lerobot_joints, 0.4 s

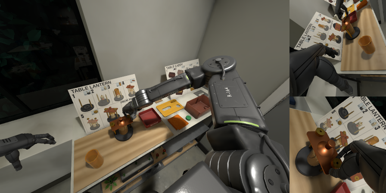R joints 112 49 -128 122 57 -40 59, 484 -136 134, -2 -1 -100, 87 50 -2, 16, tips 14 20 104, 13 60 105, 6 38 53, -8 36 47, -18 35 43. L joints 119 76 -120 121 107 -49 -20, 439 235 207, 0 0 -100, -53 85 0, 81, tips 13 11 103, 20 -89 104, 5 -90 105, -9 -34 55, -18 -33 50. Torso joints 772. Base. Camera 128 -41 592, 67 -37 -64, -49 -87 0
{"right_j1.pos": 111.6, "right_j2.pos": 49.3, "right_j3.pos": -127.6, "right_j4.pos": 121.8, "right_j5.pos": 57.4, "right_j6.pos": -40.3, "right_j7.pos": 59.2, "right_grip.pos": 20, "right_thumb_x.pos": 14.0, "right_thumb_y.pos": 20.1, "right_thumb_z.pos": 104.1, "right_index_x.pos": 13.3, "right_index_y.pos": 59.7, "right_index_z.pos": 104.7, "right_middle_x.pos": 5.7, "right_middle_y.pos": 37.7, "right_middle_z.pos": 53.2, "right_ring_x.pos": -8.1, "right_ring_y.pos": 36.1, "right_ring_z.pos": 47.1, "right_little_x.pos": -18.4, "right_little_y.pos": 35.5, "right_little_z.pos": 42.9, "left_j1.pos": 119.1, "left_j2.pos": 75.7, "left_j3.pos": -120.1, "left_j4.pos": 121.0, "left_j5.pos": 106.7, "left_j6.pos": -49.5, "left_j7.pos": -19.8, "left_grip.pos": 100, "left_thumb_x.pos": 12.7, "left_thumb_y.pos": 10.6, "left_thumb_z.pos": 103.2, "left_index_x.pos": 19.9, "left_index_y.pos": -88.9, "left_index_z.pos": 104.3, "left_middle_x.pos": 5.3, "left_middle_y.pos": -89.5, "left_middle_z.pos": 105.2, "left_ring_x.pos": -8.6, "left_ring_y.pos": -33.6, "left_ring_z.pos": 55.4, "left_little_x.pos": -18.2, "left_little_y.pos": -33.0, "left_little_z.pos": 50.4, "t1.pos": 771.7, "forward.pos": 0.0, "left.pos": 0.0, "turn_left.pos": 0.0}

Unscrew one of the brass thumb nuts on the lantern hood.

{"right_j1.pos": 108.6, "right_j2.pos": 33.2, "right_j3.pos": -122.2, "right_j4.pos": 121.0, "right_j5.pos": 58.1, "right_j6.pos": -80.2, "right_j7.pos": 121.5, "right_grip.pos": 19, "right_thumb_x.pos": 14.1, "right_thumb_y.pos": 20.0, "right_thumb_z.pos": 104.1, "right_index_x.pos": 14.1, "right_index_y.pos": 57.9, "right_index_z.pos": 105.4, "right_middle_x.pos": 5.7, "right_middle_y.pos": 37.2, "right_middle_z.pos": 53.9, "right_ring_x.pos": -8.2, "right_ring_y.pos": 35.4, "right_ring_z.pos": 46.8, "right_little_x.pos": -18.2, "right_little_y.pos": 35.5, "right_little_z.pos": 43.0, "left_j1.pos": 119.2, "left_j2.pos": 75.8, "left_j3.pos": -120.0, "left_j4.pos": 121.0, "left_j5.pos": 106.9, "left_j6.pos": -49.6, "left_j7.pos": -19.8, "left_grip.pos": 100, "left_thumb_x.pos": 12.7, "left_thumb_y.pos": 10.3, "left_thumb_z.pos": 103.3, "left_index_x.pos": 19.9, "left_index_y.pos": -89.0, "left_index_z.pos": 104.3, "left_middle_x.pos": 4.8, "left_middle_y.pos": -89.6, "left_middle_z.pos": 105.2, "left_ring_x.pos": -8.7, "left_ring_y.pos": -34.0, "left_ring_z.pos": 55.4, "left_little_x.pos": -17.9, "left_little_y.pos": -33.0, "left_little_z.pos": 50.4, "t1.pos": 770.5, "forward.pos": -0.1, "left.pos": -0.1, "turn_left.pos": 0.0}
